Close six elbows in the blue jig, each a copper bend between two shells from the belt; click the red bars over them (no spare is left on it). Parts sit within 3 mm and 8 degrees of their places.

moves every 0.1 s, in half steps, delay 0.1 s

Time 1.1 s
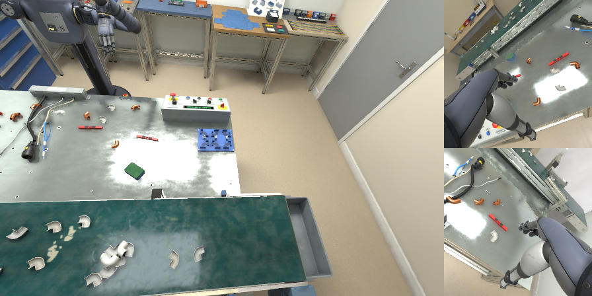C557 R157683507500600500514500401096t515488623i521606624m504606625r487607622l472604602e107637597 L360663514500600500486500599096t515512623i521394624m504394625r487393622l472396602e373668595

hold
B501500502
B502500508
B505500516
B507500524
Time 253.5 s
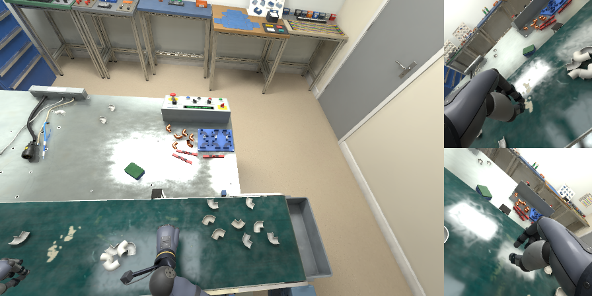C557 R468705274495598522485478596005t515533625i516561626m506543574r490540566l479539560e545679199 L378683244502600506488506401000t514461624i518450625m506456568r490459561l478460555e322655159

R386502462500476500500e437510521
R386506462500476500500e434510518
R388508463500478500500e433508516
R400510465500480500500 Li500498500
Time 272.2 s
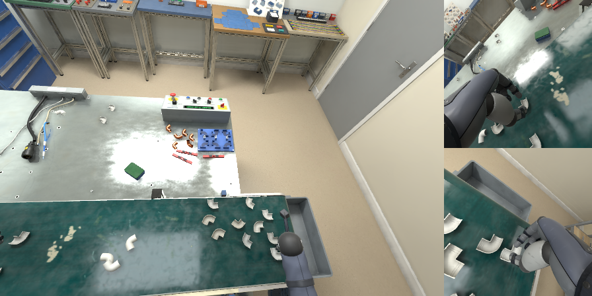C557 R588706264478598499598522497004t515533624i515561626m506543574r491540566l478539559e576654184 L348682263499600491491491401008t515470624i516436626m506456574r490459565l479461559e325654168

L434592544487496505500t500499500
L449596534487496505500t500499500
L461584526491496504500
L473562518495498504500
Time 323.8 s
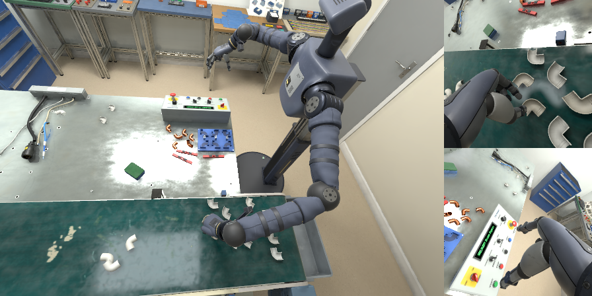C557 R518656484500600500400500503096t515488623i524601626m506606626r490540566l479539560e573635554 L522707281515597483571477433005t515467624i515439626m507456574r490460566l479461559e601638296

L498508505500502500500
L498522505
L499536503
L499538503
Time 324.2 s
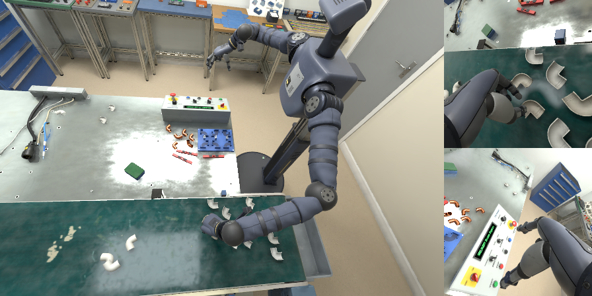C557 R518656484500600500400500503096t515488623i524601626m506606626r490540566l479539560e573635554 L521711282515597483570477433005t515467624i515439626m507456574r490460566l479461559e601639296

L500528500
L500518500
L501512502t500499500i500502500
L500506500t500495500i501506500
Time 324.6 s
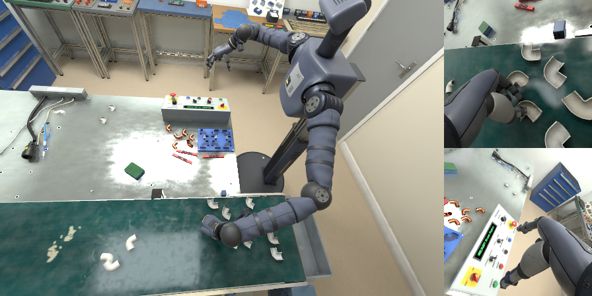C557 R518656484500600500400500503096t515488623i524601626m506606626r490540566l479539560e573635554 L521717282515597483570478433005t515467624i515439626m507456574r490460566l479461559e599644298

L502504499i501506500
L502504499t500495500i501506500
Lt500495500i500506500
Lt500495500i500504499
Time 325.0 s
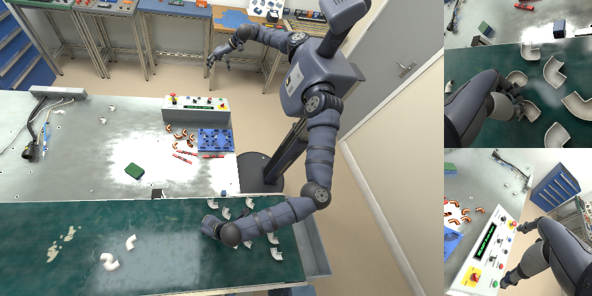C557 R518656484500600500400500503096t515488623i524601626m506606626r490540566l479539560e573635554 L521717282515597483570478433000t515462624i516446626m507456574r490460566l479461559e599644298

Lt500498499
L501486504500502500500t501496498i501505498m500500499r500500499l500500499
L501460508500506500500i501503499m500500497r500500497l500500498
L501438534501520502500l500500497
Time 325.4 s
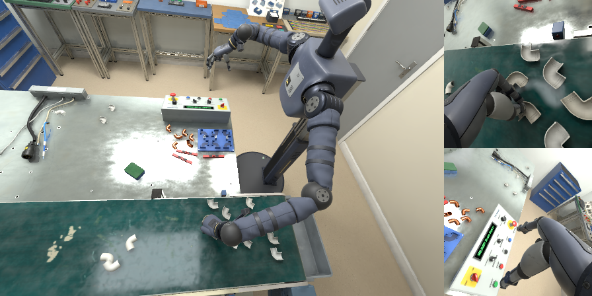C557 R518656484500600500400500503096t515488623i524601626m506606626r490540566l479539560e573635554 L521715283515597483570477432000t515463625i517451625m507456573r490460565l479461558e600643298

L504428574501538502500m500500497r500500497
L503438604502548499500
L501458620502552499500m500500498r500499498l501499499
L495478627502552499500
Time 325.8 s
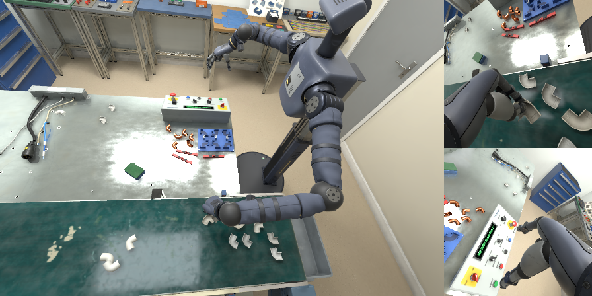C557 R518656484500600500400500503096t515488623i524601626m506606626r490540566l479539560e573635554 L522702300509598480547478414000t515463625i517451625m507456570r490460562l478461556e602636295

L491492629504552499500e466538518
L484498627504552499500e450548527
L480500627502552499500
L474500627502552499500
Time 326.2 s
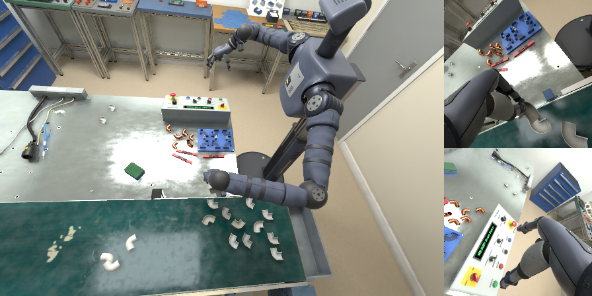C557 R518656484500600500400500503096t515488623i524601626m506606626r490540566l479539560e573635554 L519700328501598479509479403000t515463625i517451625m507456569r490459561l479460555e595643298

L469500627504552499500
L471500626504552499500
L477500626502550499500
L488498626502550499500
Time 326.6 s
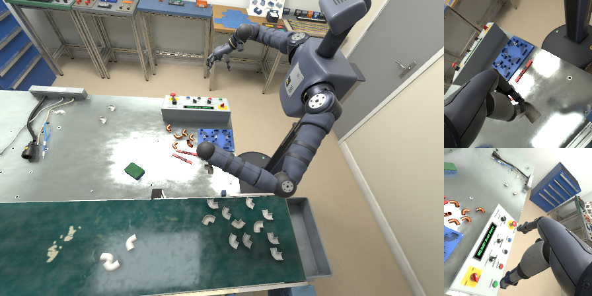C557 R518656484500600500400500503096t515488623i524601626m506606626r490540566l479539560e573635554 L512700356494598482470481407000t515463625i517451625m507456569r490459561l479460555e578655311

L497498626502552499500
L504500628502552499500
L510500627501550497500e434502578
L519500626499550498500e437490575
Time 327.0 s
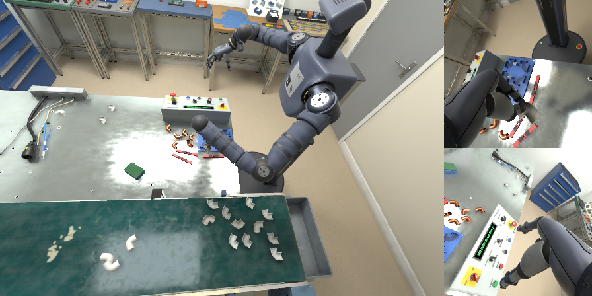C557 R518656484500600500400500503096t515488623i524601626m506606626r490540566l479539560e573635554 L512700385488598487436482425000t515463625i517451625m507456569r490459561l479460555e562660328

L529500624500552500500e440480571
L536504621502552499500e450488579
L541512617501550497500e457492586
L543536608501550497500e467496589
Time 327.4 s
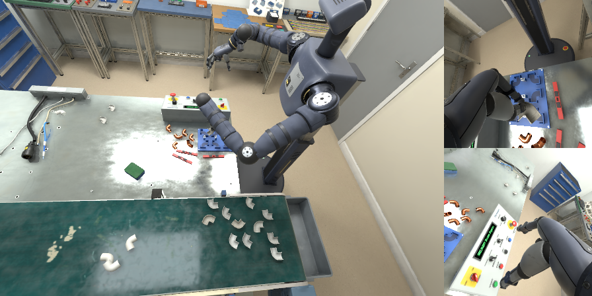C557 R518656484500600500400500503096t515488623i524601626m506606626r490540566l479539560e573635554 L518701412485598492412483456000t515463625i517451625m507456569r490459561l479460555e549657345

L537566593501552497500e479504588
L530592574501552497500e487506585
L522608556500550500500e496512581
L517608543500546500500
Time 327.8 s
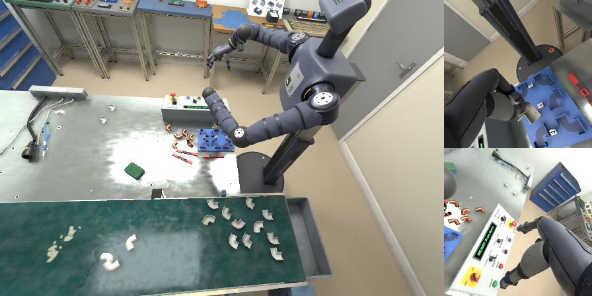C557 R518656484500600500400500503096t515488623i524601626m506606626r490540566l479539560e573635554 L525717432485599497401484494000t515463625i517451625m507456569r490459561l479460555e543658365

L513598533500542500500
L510572524500534500500
L509546516502522499500
L505524507502510499500
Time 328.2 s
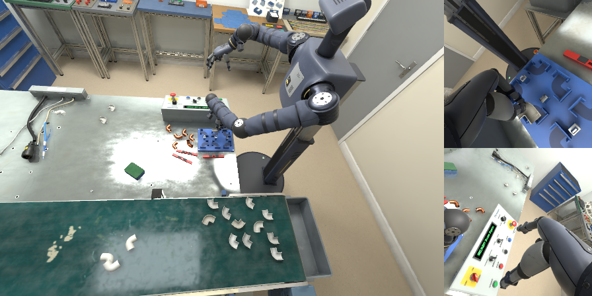C557 R518656484500600500400500503096t515488623i524601626m506606626r490540566l479539560e573635554 L528736439485599501404485523000t515463625i517451625m507456569r490459561l479460555e546662381

L501510502500504500500
hold
L500498500
hold
